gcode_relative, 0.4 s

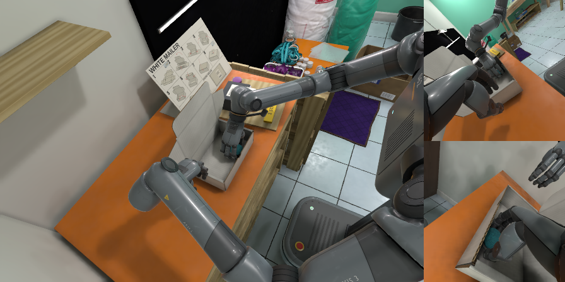R 535 35 879, 0 0 -100, 2 100 0, 50, tips 16 10 124, 26 77 125, 6 77 124, -15 70 121. L 557 261 999, 0 -11 -99, 2 99 -11, 32, tips 17 -22 123, 26 -71 124, 6 -71 124, -15 -71 121. Camera 290 452 1641, 38 -44 -81, -86 -48 -14

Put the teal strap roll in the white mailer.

T1 G91 G1 X0.0 Y0.0 Z0.0 A0.0 B0.0 C0.0 S67.4
T1 M100 (thumb) 0.8 -6.6 0.1
T1 M100 (index) 1.2 12.0 -1.1
T1 M100 (middle) 0.0 8.9 0.0
T1 M100 (ring) -1.3 15.1 0.1
T2 G91 G1 X0.0 Y0.0 Z0.0 A0.0 B0.0 C0.0 S32.4
